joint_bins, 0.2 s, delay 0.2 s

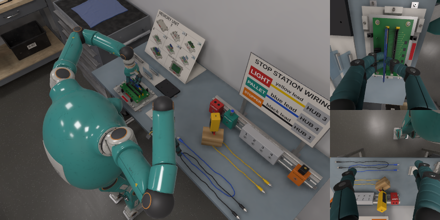R joints 94 126 -45 143 138 -100 -42, 170 -329 292, 1 0 -100, 0 100 0, 126, tips 0 -75 146, 12 74 147, -12 74 147. L joints 82 66 -70 123 -93 84 -108, 382 179 88, 5 -1 -100, -100 6 -5, 0, tips 0 7 144, 12 -7 146, -12 -7 146. Torso joints 483. Base. Camera -161 -735 1206, 38 46 -80, 73 -68 -4

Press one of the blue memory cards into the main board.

128 128 128 128 128 128 128 255 128 128 128 128 128 128 128 128 128 127 128 127 129 125 127 129 0 128 128 128 128 128 128 128 128 128 128 128 128 128
